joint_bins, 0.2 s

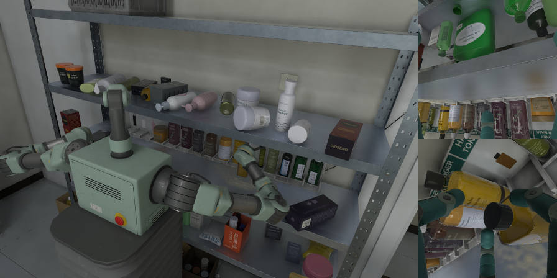R joints 56 45 -52 106 46 -64 -119, 685 -217 1117, 89 22 -41, -40 -10 -91, 57, tips 0 -36 147, 31 18 147, -32 18 146. L joints -47 66 50 139 102 -83 -34, 326 395 1026, 46 -25 -85, 2 96 -27, 142, tips 0 82 147, 71 -41 147, -71 -41 147. Torso joints 452. Base. Camera -489 -539 1766, 81 38 -44, 45 -89 5

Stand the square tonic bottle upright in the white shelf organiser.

128 128 128 127 128 129 127 102 128 128 128 128 128 128 128 128 128 128 128 128 128 128 128 128 255 128 128 128 128 128 128 128 128 128 128 128 128 128
